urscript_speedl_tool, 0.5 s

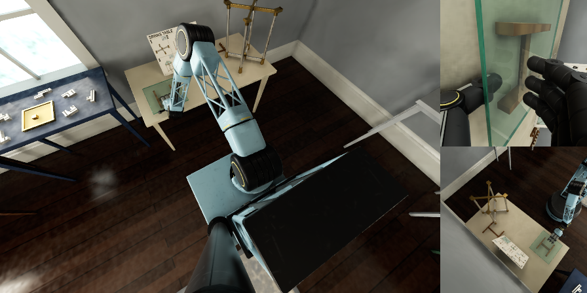R -399 912 787, -40 53 74, -25 -85 47, 33, tips 0 -29 176, 30 27 178, 0 27 178, -30 27 178. Base. Camera 1615, 0 91 41, 100 0 0

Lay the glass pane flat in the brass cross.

speedl(in_tool([0.000, 0.003, 0.005, 0.00, 0.00, 0.00]), a=5)
rq_move(208)
set_thumb([0.000, 0.000, 0.000])
set_index([0.000, -0.010, 0.000])
set_middle([0.000, -0.009, 0.000])
set_ring([0.000, -0.008, 0.000])
set_base([0.000, 0.000, 0.000])
